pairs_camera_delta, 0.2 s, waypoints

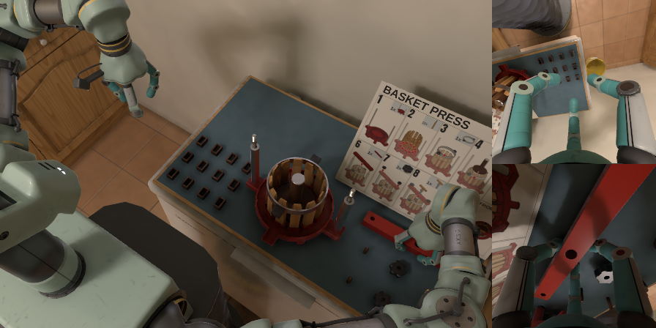R 425 208 986, 3 53 85, -57 70 -42, 40, tips 0 -28 149, 23 16 147, -24 16 147. L -237 -139 855, 2 53 85, -95 -25 18, 47, tips 0 32 146, 28 -16 147, -28 -16 147. Base. Camera 990, -3 -52 -85

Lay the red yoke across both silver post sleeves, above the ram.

R: position x=-3 y=-16 z=-18 rotation rx=+0.0 ry=-0.3 rz=-0.4 grip=-15 thumb thumb_x=+0 thumb_y=+18 thumb_z=-6 index index_x=-6 index_y=-15 index_z=-5 middle middle_x=+7 middle_y=-15 middle_z=-5 | L: position x=+0 y=+0 z=+1 rotation rx=+0.3 ry=+0.2 rz=+0.2 grip=+1 thumb thumb_x=+0 thumb_y=+0 thumb_z=+1 index index_x=+0 index_y=-1 index_z=+0 middle middle_x=+0 middle_y=+0 middle_z=+0 | base forward=+0 left=+0 turn_left=+0.0
